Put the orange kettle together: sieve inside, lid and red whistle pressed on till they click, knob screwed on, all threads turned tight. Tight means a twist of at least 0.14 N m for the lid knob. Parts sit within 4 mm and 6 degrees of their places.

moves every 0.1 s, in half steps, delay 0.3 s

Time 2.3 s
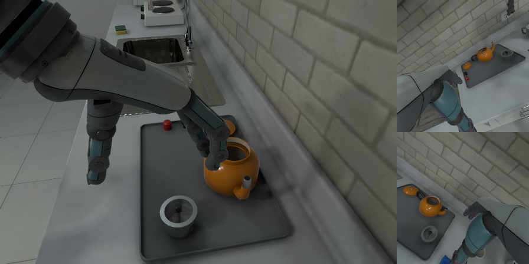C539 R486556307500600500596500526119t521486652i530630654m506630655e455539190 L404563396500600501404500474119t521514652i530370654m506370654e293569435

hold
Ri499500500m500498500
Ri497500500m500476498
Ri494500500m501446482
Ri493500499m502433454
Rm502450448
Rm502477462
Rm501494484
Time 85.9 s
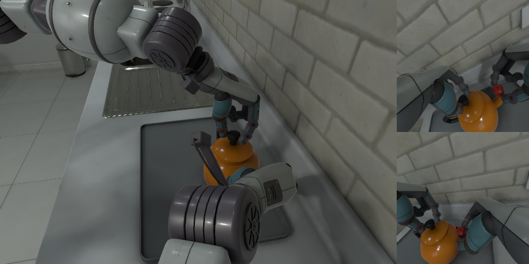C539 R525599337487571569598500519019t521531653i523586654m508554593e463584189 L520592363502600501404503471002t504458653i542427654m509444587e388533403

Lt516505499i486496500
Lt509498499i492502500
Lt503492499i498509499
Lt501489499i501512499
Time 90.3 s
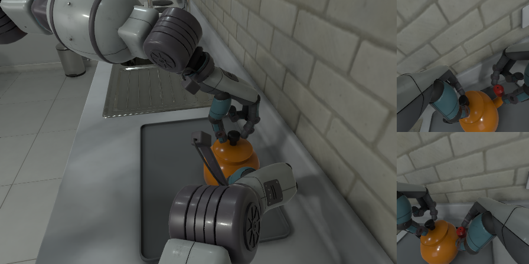C539 R525599337487571569598500519019t521531653i523586654m508554593e463584189 L520592363502600501404503471017t523468653i523417655m509444587e388533403

Lt497491498i502510498
Lt495490498i504510497
Lt494489498i506511497
Lt493488498i507512497
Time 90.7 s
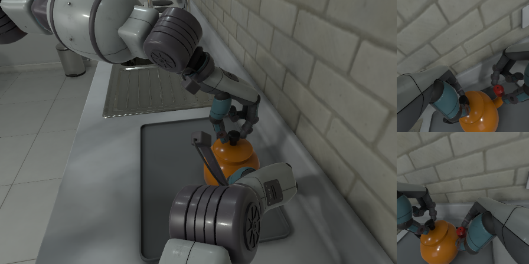C539 R525599337487571569598500519019t521531653i523586654m508554593e463584189 L520592363503600501404503471013t523465653i523420655m509444587e388533403

Lt494487498i507513497
Lt495486499i506514498
Lt497486499i504514498
Lt499486499
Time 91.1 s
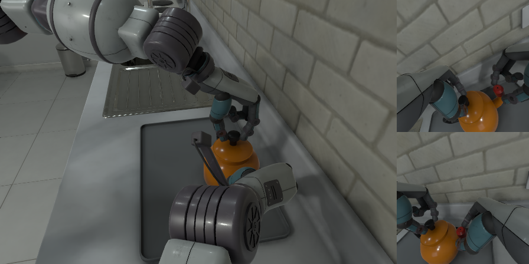C539 R525599337487571569598500519019t521531653i523586654m508554593e463584189 L520592363502600501404503471010t515464653i531422655m509444587e388533403

Lt496497499i503502499
Lt495500499i504499499
Lt497502500i503497500
Lt503506500i498493500
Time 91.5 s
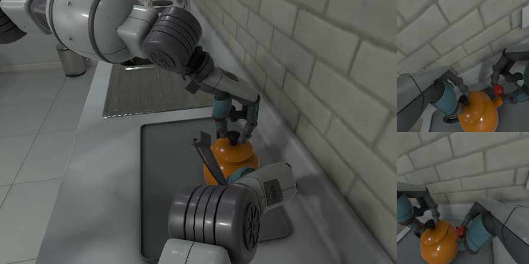C539 R525599337487571569598500519019t521531653i523586654m508554593e463584189 L520592363502600501404503471001t506458653i539428655m509444587e388533403

Lt512509500i489490500
Lt518509500i482491500
Lt517506500i484495500
Lt511500500i491502500
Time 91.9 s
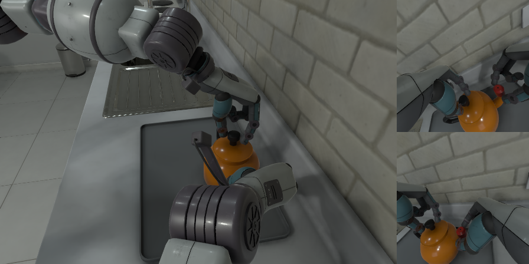C539 R525599337487571569598500519019t521531653i523586654m508554593e463584189 L520592363502600501404503471007t505461653i541424655m509444587e388533403

Lt505493499i498508499
Lt501489498i501511498
Lt498490498i501511498
Lt497491498
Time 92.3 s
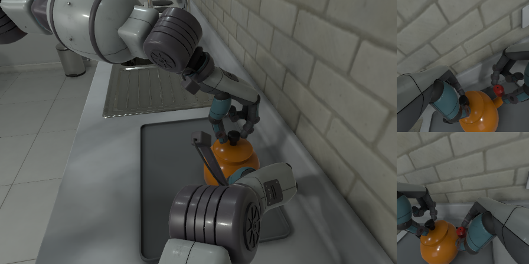C539 R525599337487571569598500519019t521531653i523586654m508554593e463584189 L520592363502600501404503471016t524467653i523418655m509444587e388533403

Lt496491498i503510498
Lt495490498i506511497
Lt493489498i507512497
Lt493487498i507512497
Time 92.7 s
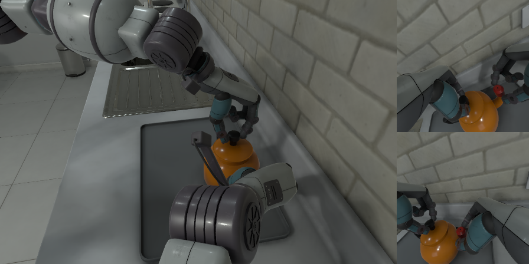C539 R525599337487571569598500519019t521531653i523586654m508554593e463584189 L520592363503600501404503471012t523465653i523420655m509444587e388533403

Lt494486498i506513497
Lt496486499i505513498
Lt498486499i502513498
Lt495495500i503504500
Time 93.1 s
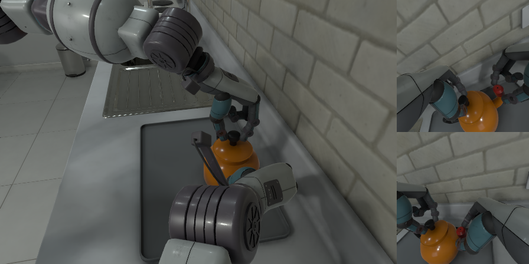C539 R525599337487571569598500519019t521531653i523586654m508554593e463584189 L520592363502600501404503471009t513463653i533423655m509444587e388533403

Lt495498499i504500499
Lt495500499i504498499
Lt500504500i500495500
Lt508509500i492491500
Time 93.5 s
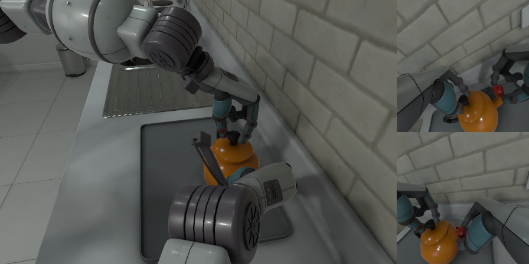C539 R525599337487571569598500519019t521531653i523586654m508554593e463584189 L520592363502600501404503471002t505459653i540428656m509444587e388533403

Lt517510500i485490500
Lt519508500i483493500
Lt513502500i488499500
Lt507496499i495505499
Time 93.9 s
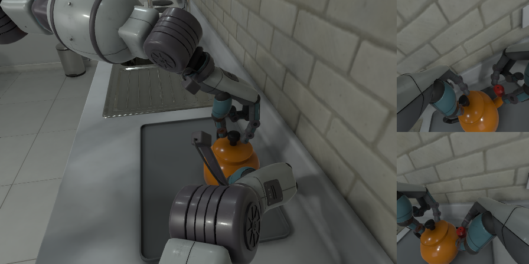C539 R525599337487571569598500519019t521531653i523586654m508554593e463584189 L520592363502600501404503471010t508463653i537422655m509444587e388533403

Lt502490498i500511498
Lt501489498i501511498
Lt498491499
Lt497491498i503510498
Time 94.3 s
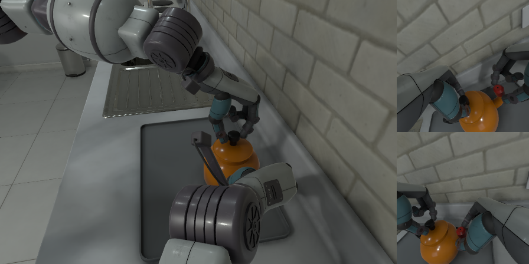C539 R525599337487571569598500519019t521531653i523586654m508554593e463584189 L520592363502600501404503471014t524466653i523419655m509444587e388533403

Lt495491498i505510498
Lt494490498i507511497
Lt493488498i507512497
Lt494487499i506513498
